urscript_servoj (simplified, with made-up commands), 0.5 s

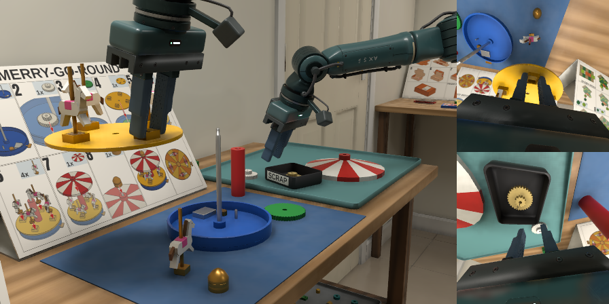R joints 70 48 -83 89 -120 64 -134, 581 -262 62, 40 1 -92, 0 100 1, 32. L joints 110 48 -110 111 88 -74 61, 479 201 198, 25 -1 -97, 2 100 0, 22. Torso joints 400. Base. Camera 56 610 293, 58 -79 -22, -81 -59 -1
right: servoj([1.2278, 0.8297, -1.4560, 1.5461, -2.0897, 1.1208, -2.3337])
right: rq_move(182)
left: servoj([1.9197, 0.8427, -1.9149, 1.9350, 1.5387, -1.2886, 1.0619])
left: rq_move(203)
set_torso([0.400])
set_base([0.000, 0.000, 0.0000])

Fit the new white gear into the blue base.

right: servoj([1.2624, 0.6471, -1.4459, 1.2506, -2.0446, 1.1026, -2.4519])
left: servoj([1.9207, 0.8440, -1.9146, 1.9377, 1.5366, -1.2877, 1.0639])
left: rq_move(254)
